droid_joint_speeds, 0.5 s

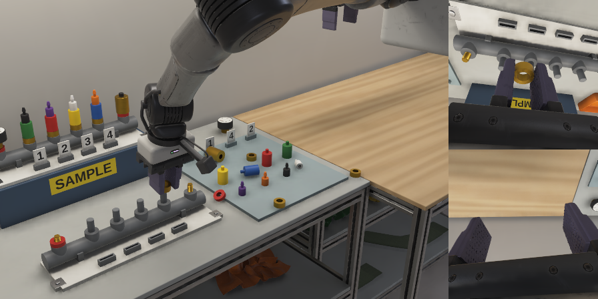R joints 72 52 -78 132 80 -95 78, 380 -202 1057, 0 0 -100, 0 100 0, 94. L joints 31 95 -74 114 69 -40 20, 308 526 896, 17 -3 -98, 16 99 0, 23. Torso joints 420. Base. Camera -408 1152 1428, 60 -67 -44, -75 -66 -1

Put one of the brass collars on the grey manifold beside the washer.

[0.00, 0.00, 0.00, 0.00, 0.00, 0.00, 0.00, 0.00, 0.14, -0.31, 0.23, -0.85, 0.56, -0.52, -0.85, 0.98, 0.000, 0.000, 0.000, 0.000]
